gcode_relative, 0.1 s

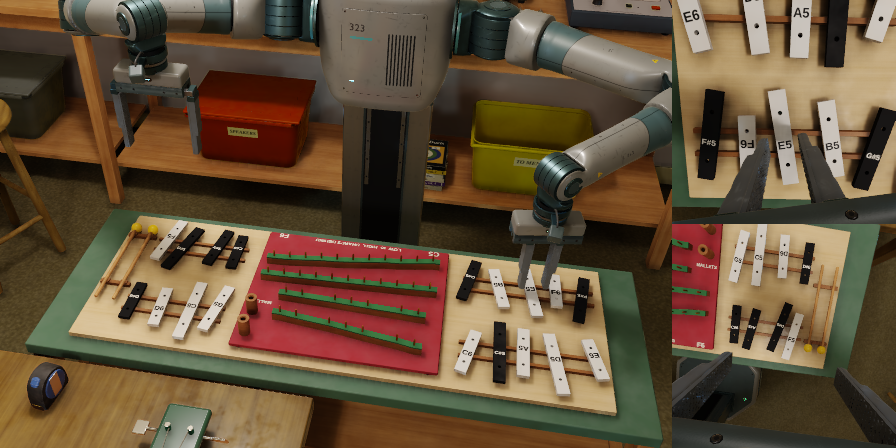R 496 -384 1101, 0 0 -100, 0 -100 0, 128. L 515 369 876, 0 0 -100, 17 -99 0, 36. Base. Camera 1650 160 1909, -76 -13 -64, -18 98 1

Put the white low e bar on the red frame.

T2 G91 G1 X0.1 Y-0.6 Z-4.5
